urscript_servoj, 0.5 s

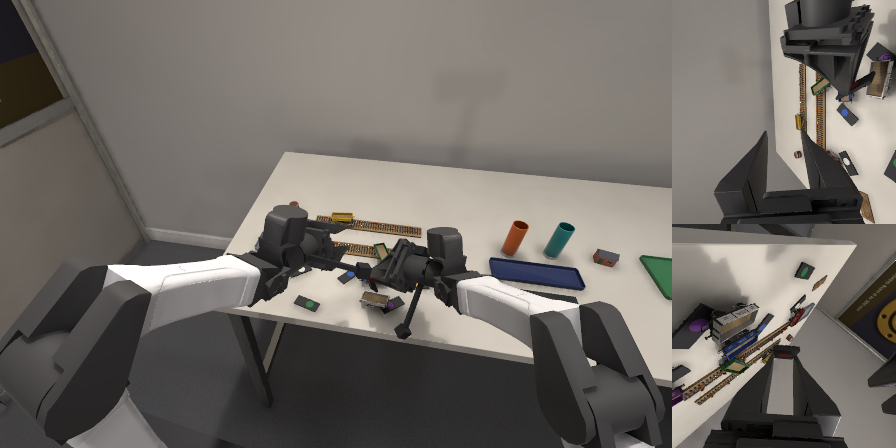R joints 28 46 82 -8 62 42, 547 77 103, 45 77 -44, -28 60 75, 26. L joints 14 4 125 -15 93 101, 533 144 225, 90 -17 -40, -42 -9 -90, 44. Camera 35 23 714, 72 20 -66, 27 -96 0
servoj([0.4852, 0.8115, 1.4280, -0.1408, 1.0806, 0.7301]) # right
rq_move(167) # right
servoj([0.2503, 0.0723, 2.1784, -0.2695, 1.6249, 1.7657]) # left
rq_move(105) # left

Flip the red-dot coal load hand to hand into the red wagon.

servoj([0.3502, 0.7224, 1.6347, -0.3928, 0.9262, 1.2978]) # right
rq_move(180) # right
servoj([0.4695, 0.1322, 2.1465, -0.2885, 1.6185, 1.7541]) # left
rq_move(106) # left
